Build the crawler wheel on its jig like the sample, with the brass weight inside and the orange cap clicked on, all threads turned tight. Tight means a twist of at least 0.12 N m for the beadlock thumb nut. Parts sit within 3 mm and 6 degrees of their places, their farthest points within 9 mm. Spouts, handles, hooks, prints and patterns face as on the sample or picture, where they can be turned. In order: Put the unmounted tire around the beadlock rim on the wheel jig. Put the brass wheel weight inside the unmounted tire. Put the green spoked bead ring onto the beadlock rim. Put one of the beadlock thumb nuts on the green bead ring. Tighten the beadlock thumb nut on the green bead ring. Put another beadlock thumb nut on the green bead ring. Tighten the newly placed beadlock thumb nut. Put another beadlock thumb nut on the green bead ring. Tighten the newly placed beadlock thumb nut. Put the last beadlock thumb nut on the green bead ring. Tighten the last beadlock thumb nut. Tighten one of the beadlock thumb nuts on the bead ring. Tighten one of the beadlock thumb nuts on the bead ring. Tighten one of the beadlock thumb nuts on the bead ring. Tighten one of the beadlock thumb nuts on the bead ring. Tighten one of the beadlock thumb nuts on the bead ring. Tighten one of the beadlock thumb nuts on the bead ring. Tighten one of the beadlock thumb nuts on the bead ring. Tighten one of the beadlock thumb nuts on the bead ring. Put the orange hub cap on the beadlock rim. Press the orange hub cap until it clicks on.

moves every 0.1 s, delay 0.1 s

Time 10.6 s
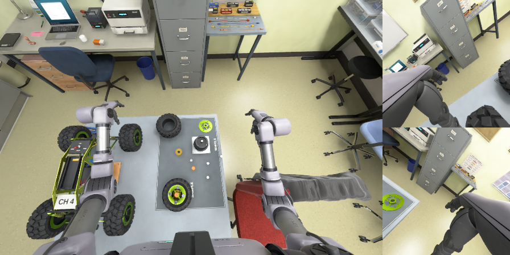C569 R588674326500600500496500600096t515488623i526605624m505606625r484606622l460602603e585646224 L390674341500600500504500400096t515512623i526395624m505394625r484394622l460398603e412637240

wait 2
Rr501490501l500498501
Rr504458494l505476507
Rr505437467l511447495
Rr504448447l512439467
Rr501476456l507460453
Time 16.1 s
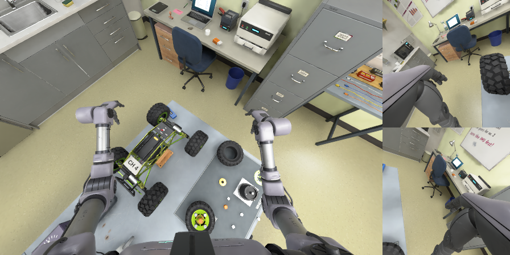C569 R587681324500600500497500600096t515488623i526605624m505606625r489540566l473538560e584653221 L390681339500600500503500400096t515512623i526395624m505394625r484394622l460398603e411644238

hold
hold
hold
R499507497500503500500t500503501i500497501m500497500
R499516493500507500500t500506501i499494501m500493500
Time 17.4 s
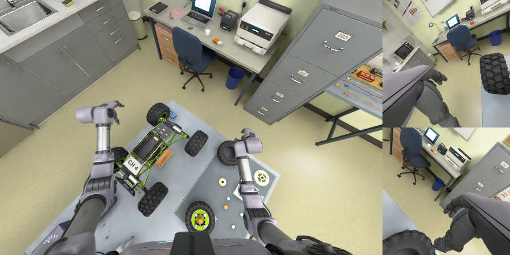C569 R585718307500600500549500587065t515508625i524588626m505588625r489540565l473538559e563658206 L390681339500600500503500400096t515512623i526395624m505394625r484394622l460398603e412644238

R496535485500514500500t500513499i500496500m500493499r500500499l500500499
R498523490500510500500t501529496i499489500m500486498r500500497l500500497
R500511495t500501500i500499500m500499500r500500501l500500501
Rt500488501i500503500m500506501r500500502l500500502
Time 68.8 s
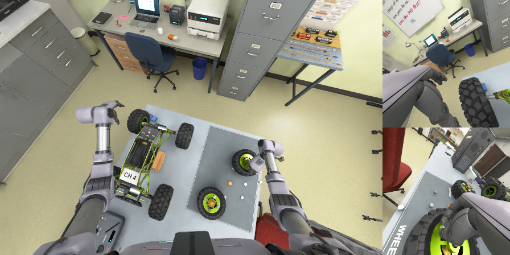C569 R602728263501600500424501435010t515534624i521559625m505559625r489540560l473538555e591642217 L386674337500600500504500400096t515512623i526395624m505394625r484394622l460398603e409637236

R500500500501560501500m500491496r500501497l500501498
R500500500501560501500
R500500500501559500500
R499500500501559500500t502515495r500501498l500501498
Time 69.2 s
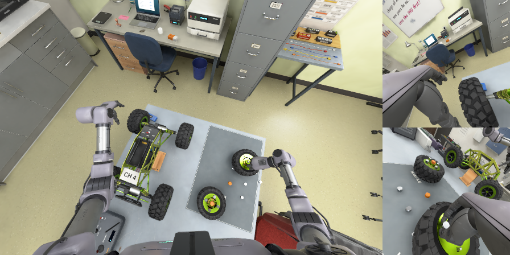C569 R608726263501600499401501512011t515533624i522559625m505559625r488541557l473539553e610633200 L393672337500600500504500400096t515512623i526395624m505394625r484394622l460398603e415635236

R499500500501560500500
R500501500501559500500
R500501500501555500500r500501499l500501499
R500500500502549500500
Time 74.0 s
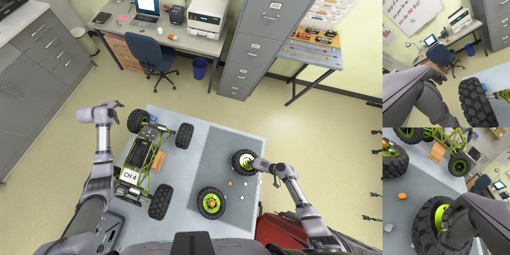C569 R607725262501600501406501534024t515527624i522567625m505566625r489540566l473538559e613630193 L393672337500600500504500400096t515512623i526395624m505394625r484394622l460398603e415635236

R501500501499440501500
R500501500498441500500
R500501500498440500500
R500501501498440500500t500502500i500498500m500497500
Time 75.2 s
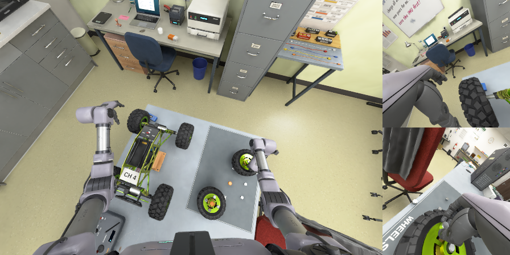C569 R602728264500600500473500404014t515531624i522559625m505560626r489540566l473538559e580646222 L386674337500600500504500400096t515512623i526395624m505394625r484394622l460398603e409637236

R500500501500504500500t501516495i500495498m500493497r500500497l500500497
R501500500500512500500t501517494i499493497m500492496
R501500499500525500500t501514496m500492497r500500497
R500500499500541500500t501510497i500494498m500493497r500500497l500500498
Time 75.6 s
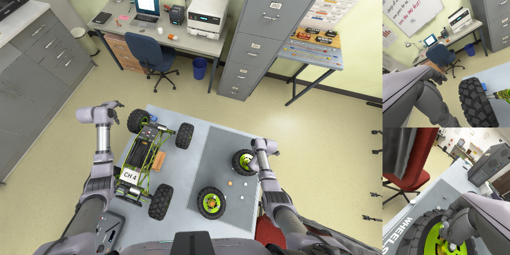C569 R602728264500600500457500410010t515534624i522559625m505559625r489540563l473538556e583645222 L386674337500600500504500400096t515512623i526395624m505394625r484394622l460398603e409637236

R500500499500553500500t502512496m500493497l500500498
R500500499500558500500t502514495i499493498m500492497r500500497l500500498
R500500499500559500500t502516495r500501497l500501498
R500500499501559501500m500491497l500501498
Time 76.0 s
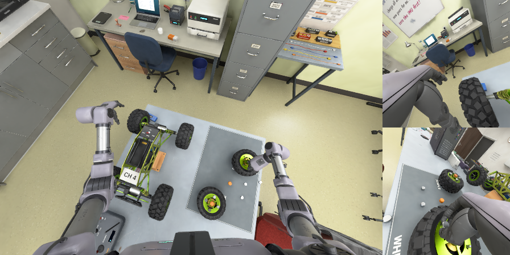C569 R602728263501600499406501465010t515534624i522559625m505559625r489540559l473538554e597640212 L386674337500600500504500400096t515512623i526395624m505394625r484394622l460398603e409637236

R499500499501560501500r500501498l500501498
R499500499501560501500i499492497m500491496r500501498l500501498
R499500500501560500500
R499501500501559500500
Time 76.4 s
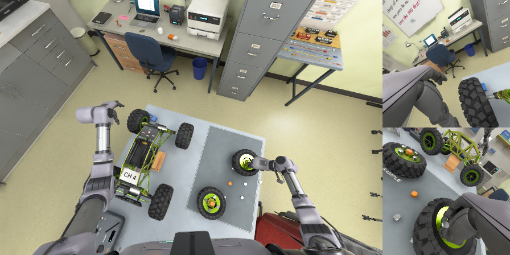C569 R608726263501600499412501547010t515534624i522559625m505558625r488542556l472539552e612630192 L393672337500600500504500400096t515512623i526395624m505394625r484394622l460398603e415635236

R499501499501556500500t503516495m500493497r500502499l500501499
R499501500501550500500
R499501500501544500500
R499500500501542499500
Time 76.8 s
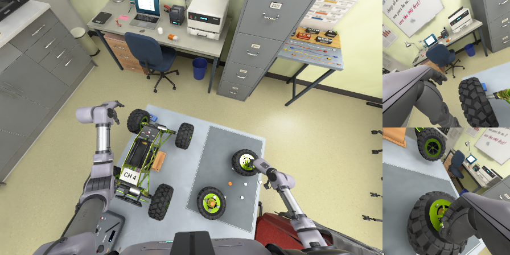C569 R601728263500600499464501593009t516534624i522559625m505558625r488543555l472540551e600632177 L386674337500600500504500400096t515512623i526395624m505394625r484394622l460398603e409637236

R499500500501540499500
R499501500501538499500
R499500501501539499500
R499500501501540499500
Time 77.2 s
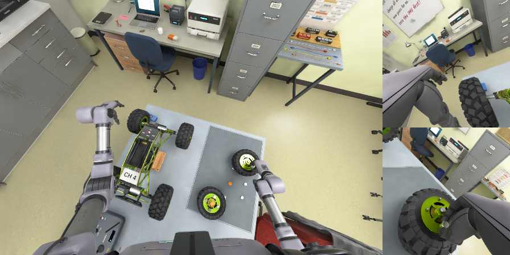C569 R601728264499600499518501598009t516534624i522559625m505558625r488543555l472540551e586638171 L386674337500600500504500400096t515512623i526395624m505394625r484394622l460398603e409637236

R499501501501541499500
R499501501500546499500
R499500502500553499500
R500500502500558499500
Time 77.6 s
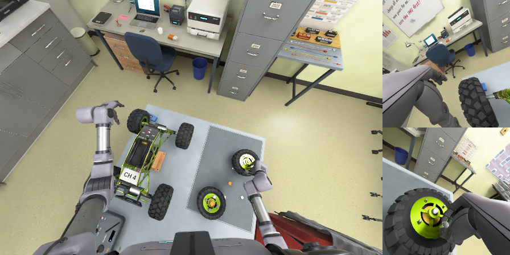C569 R607726263499600500573501568009t516534624i522559625m505558625r488543555l472540551e580642174 L393672337500600500504500400096t515512623i526395624m505394625r484394622l460398603e415635236

R500500502500559499500
R500500502500560499500
R500500501500560499500
R501500501499560499500
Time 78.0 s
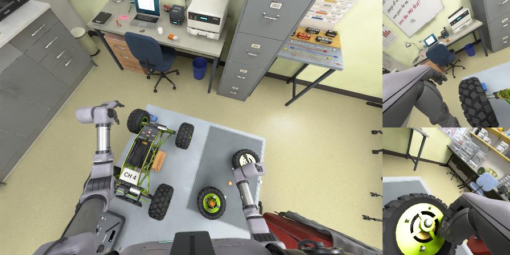C569 R601728264500600501600501492009t516534624i522559625m505558625r488543555l472540551e564650190 L386674337500600500504500400096t515512623i526395624m505394625r484394622l460398603e409637236

R501500501499559500500
R501500501499559500500
R501500501499559500500t501515495i499493498
R501500501499550500500t500507498i500497499m500497499
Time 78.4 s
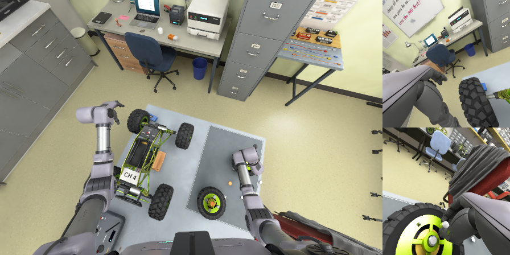C569 R602728264500600501562501422009t515534624i522559625m505558625r488543555l472540551e566651210 L386674337500600500504500400096t515512623i526395624m505394625r484394622l460398603e409637236

R501500500499536500500t501500500i500500499m500499500
R500500500499516500500t501499500i500501500m500500499
R500499500499496500500i500499500m500499500
R500499501500474500500i500500501m500500499
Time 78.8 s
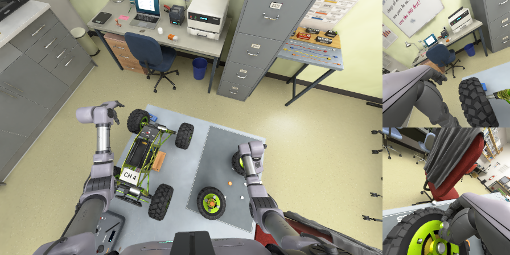C569 R602728264500600500539500408013t515532624i522561625m505559625r488543555l472540551e569650216 L386674337500600500504500400096t515512623i526395624m505394625r484394622l460398603e409637236

R500499501500456500500t501500500i500501500
R499498500500444500500t500496500i500505500m500504500
R499498500500442500500t500494500i501508500m500508500r500498504l500499503
R500498500500441500500i501508500m500509500r500497506l501498505
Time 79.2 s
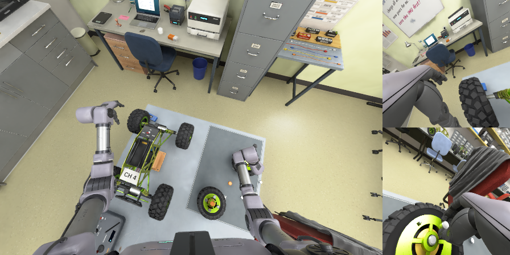C569 R601727264500600500589500455020t515529624i522565625m505563626r488543556l472540551e563651200 L386674337500600500504500400096t515512623i526395624m505394625r484394622l460398603e409637236

R500499500501442500500t500498500i500503500m500505500r500498507l501498506
R499498499501441500500i500499500m500501500r500499506l500499505
R499498499501442500500m500498500r500499504l500500504
R499499499501441500500r500499503
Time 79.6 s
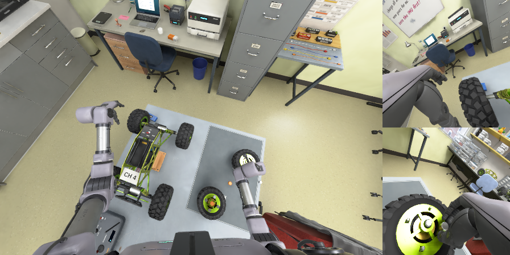C569 R601727264500600499594500535025t515527624i522567625m505568625r489540564l473538558e567647181 L386674337500600500504500400096t515512623i526395624m505394625r484394622l460398603e409637236

R500500499501441501500m500499500
R500500499501445501500r500500501
R501499500501451501500
R500499499501457501500
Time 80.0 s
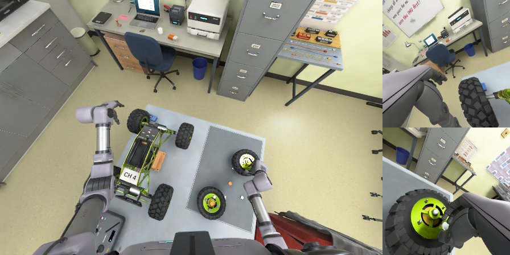C569 R601727264501600499543500590025t515527624i522567625m505567625r489540566l473538559e580640171 L386674337500600500504500400096t515512623i526395624m505394625r484394622l460398603e409637236

R501500499500459501500
R501500499500460501500
R501500500500461501500
R501500500500460501500
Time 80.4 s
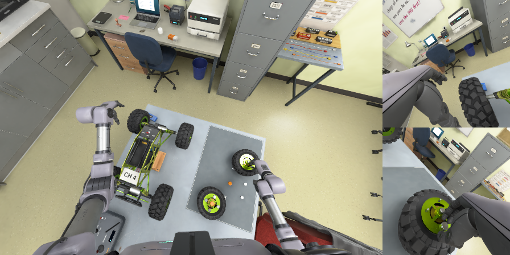C569 R601727263501600500487500599025t515527624i522567625m505567625r489540566l473538559e594634173 L386674337500600500504500400096t515512623i526395624m505394625r484394622l460398603e409637236

R500500500499459501500
R500499500499456501500
R500499500499451501500
R500498500499445502500
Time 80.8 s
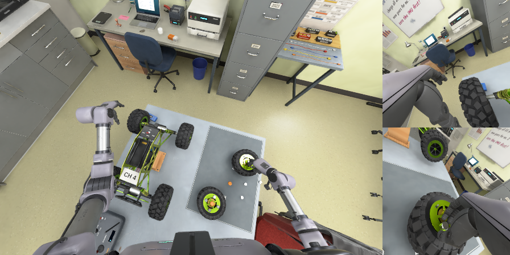C569 R602727263502600500433501574023t516528624i522567625m505565625r489540566l473538559e606630183 L386674337500600500504500400096t515512623i526395624m505394625r484394622l460398603e409637236

R499499501499441502500t499499500
R499500501499441502500
R500500501498440501500
R500500500498441501500
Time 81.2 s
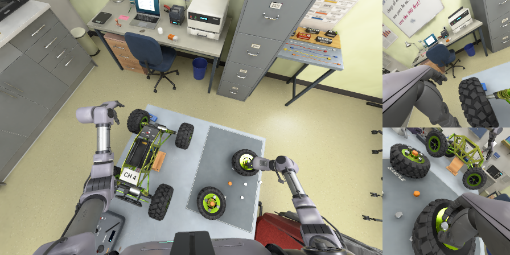C569 R602727263501600501400501501025t515527624i522567625m505567625r489540566l473538559e604635202 L386674337500600500504500400096t515512623i526395624m505394625r484394622l460398603e409637236

R500501501498440500500
R500501500498441500500t500501500i500499500m500498500
R500501500498442499500t500505500i500496500m500495500
R500501501498444499500m500495500
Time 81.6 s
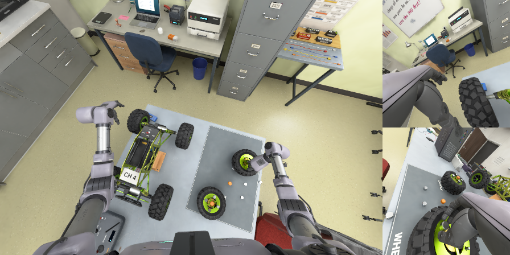C569 R602728264500600502432501427022t515528624i522566625m505565625r489540566l473538559e590643218 L386674337500600500504500400096t515512623i526395624m505394625r484394622l460398603e409637236

R499501501498455499500t500504500i500496500m500495500
R498500500498470499500t500504500i500496500m500495500
R500500500499486499500t500504500i500496500m500495500
Rt500499500i500495500m500499500
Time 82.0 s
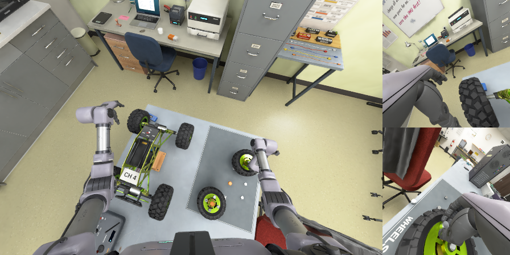C569 R602728264500600500472500404013t515532625i522561625m505559626r489540566l473538559e580646222 L386674337500600500504500400096t515512623i526395624m505394625r484394622l460398603e409637236

Rt500504499i500499500m500498499
Rt501510497i500496498m500495497r500500498l500500499
R500500500500501500500t502518494i499493497m500492496r500500497l500500497
R500500500500508500500t502520492i499490496m500490495
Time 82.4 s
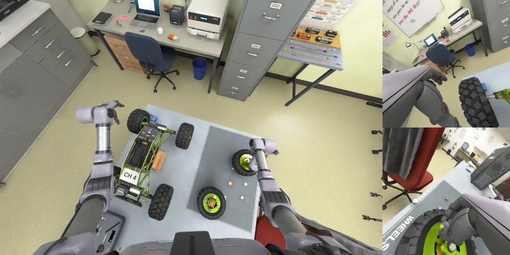C569 R602728264500600500472500404011t515533624i522561625m505559625r489540564l473538558e580646222 L386674337500600500504500400096t515512623i526395624m505394625r484394622l460398603e409637236

R501500499500518500500t502520492r500500497
R501500499500535500500t502520492i499489496m500490495r500500497l500500498
R501500499500550500500t503522492i499488496m500489495l500500498
R500499499500558500500t503523492r500500497l500500498
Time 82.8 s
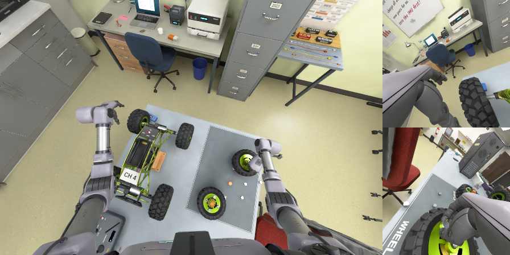C569 R602728264501600500434501425010t514534624i522560625m505558625r489540561l473538555e588643220 L386674337500600500504500400096t515512623i526395624m505394625r484394622l460398603e409637236

R500499499500560500500l500501498
R500500498500560501500r500501497l500501498
R499500499501560501500l500501498
R499500499501559501500
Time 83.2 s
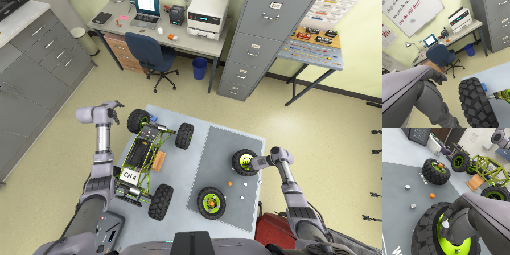C569 R602728264501600499400501499010t514535624i522560625m505558625r488541558l473539553e602637204 L386674337500600500504500400096t515512623i526395624m505394625r484394622l460398603e409637236

R498500499501559501500r500501499l500501498
R498500499501560500500
R498500499501558500500
R498501500501553500500t504523491i499487495r500501499
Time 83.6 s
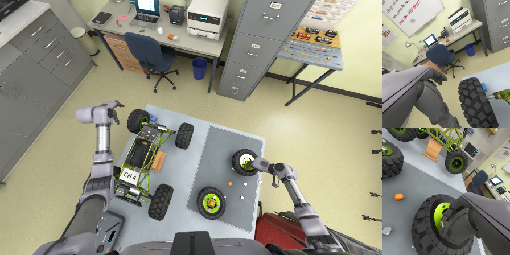C569 R608726263501600499431502573009t514535624i522560625m505558625r488542557l472540551e612629185 L393672337500600500504500400096t515512623i526395624m505394625r484394622l460398603e415635236

R499500500501548500500
R498500500501544500500
R499500501502541499500
R499500501501539499500
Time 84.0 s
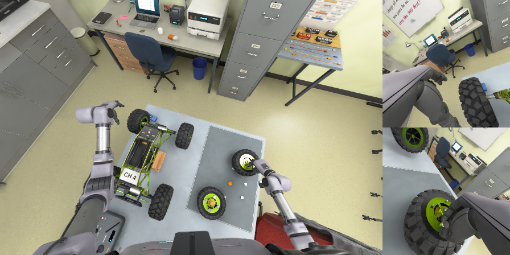C569 R602728263500600499487501599009t515534624i522560625m505557625r488542556l472540551e594635174 L386674337500600500504500400096t515512623i526395624m505394625r484394622l460398603e409637236

R498500501501537499500
R498500501501531499500
R498500501501523499500
R499500502501513499500
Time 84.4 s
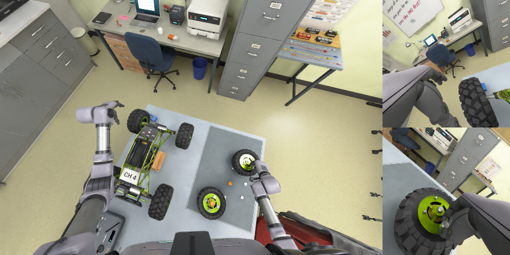C569 R601728263500600499530501595009t515534624i522560625m505557625r488542556l472540551e583639171 L386674337500600500504500400096t515512623i526395624m505394625r484394622l460398603e409637236

hold
hold
R499499501500501500500
R499500501500508500500
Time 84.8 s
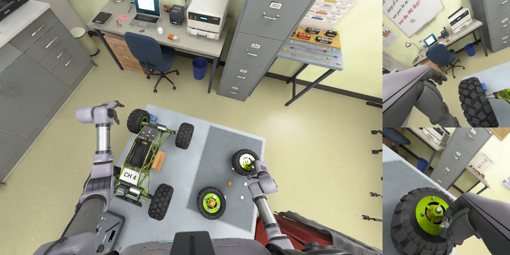C569 R607726263500600500535500594009t515534624i522560625m505557625r488542556l472540551e588638171 L393672337500600500504500400096t515512623i526395624m505394625r484394622l460398603e415635236

R499500501500516500500
R498500501500524500500
R499500502501527500500
R499500502501526500500
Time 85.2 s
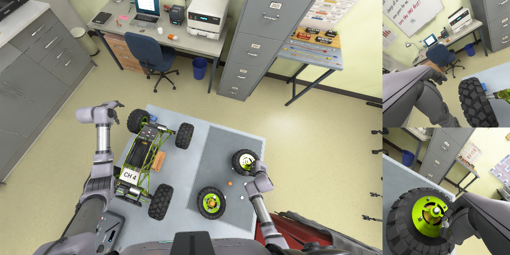C569 R607726263500600500560500580009t515534624i522560625m505557625r488542556l472540551e582640172 L393672337500600500504500400096t515512623i526395624m505394625r484394622l460398603e415635236

R499500502500522500500
R499499502500513500500
R499499501500506499500
hold
